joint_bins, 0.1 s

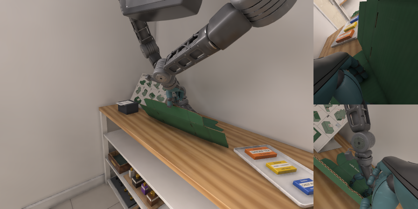R joints -52 31 -56 112 -86 -58 100, 24 -81 962, 16 1 -99, 99 2 16, 19, tips 16 24 104, 17 73 107, 6 43 74, -10 40 66. L joints 36 3 -123 65 34 -12 6, 167 -111 797, 0 -1 -100, 14 99 0, 56, tips 15 -13 124, 21 -85 125, 4 -84 125, -12 -86 122. Torso joints 721. Base. Camera -619 -440 1185, 78 56 -29, 59 -81 3

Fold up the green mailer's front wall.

128 128 128 128 128 128 128 40 128 128 129 128 128 128 128 128 128 128 128 128 128 128 128 128 128 128 128 160 128 128 128 128 128 128 128 128 128 128 128 128 128 128 128 128
